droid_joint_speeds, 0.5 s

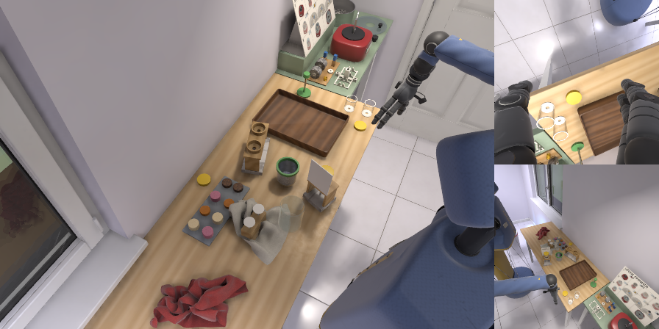R joints 73 81 -76 92 -81 11 6, 642 -677 130, 6 25 -97, -9 97 25, 152, tips 0 -92 177, 15 90 178, -15 90 178. Torso joints 791. Base. Camera 27 481 1294, 51 -34 -79, -56 -83 0

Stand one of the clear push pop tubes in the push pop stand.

[0.63, -0.11, -0.72, -0.07, 0.03, -0.04, -0.08, 0.00, 0.000, 0.000, 0.000, 0.000, 0.000, 0.000, 0.000, 0.000, 0.000, 0.000, 0.000, 0.000, 0.000]
